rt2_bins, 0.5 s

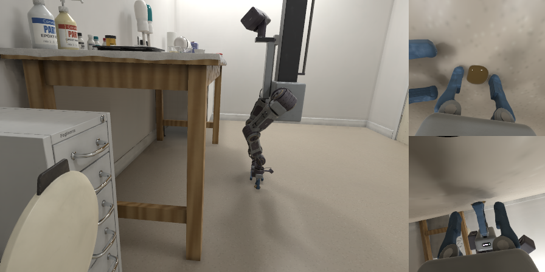R 99 -63 27, 1 84 -55, -100 2 0, 60. L 100 8 15, 0 0 -100, 2 100 0, 46. Base. Camera 342 1509 765, 8 -96 -28, -100 -9 3

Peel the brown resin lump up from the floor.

0 128 128 128 128 128 128 44 128 128 128 128 128 128 155 128 128 128
